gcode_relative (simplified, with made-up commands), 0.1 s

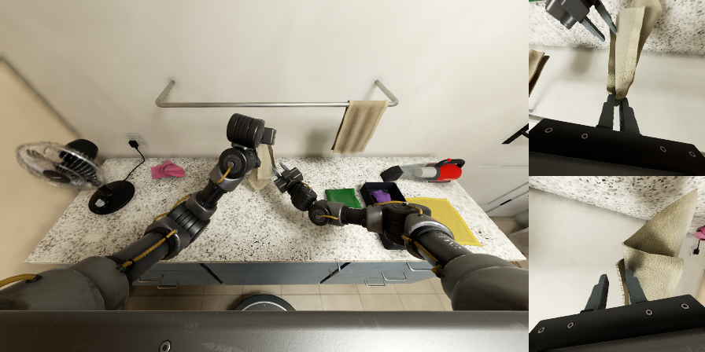R 671 -62 453, 90 41 -16, -44 84 -32, 30. L 641 5 650, 74 -19 -64, 25 97 0, 11. Base. Head 0 50. Camera 127 0 1042, 64 0 -77, 0 -100 0

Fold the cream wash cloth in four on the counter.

T1 G91 G1 X4.2 Y-0.8 Z0.3
T2 G91 G1 X0.0 Y0.0 Z0.0 A0.0 B0.0 C0.0 S6.9
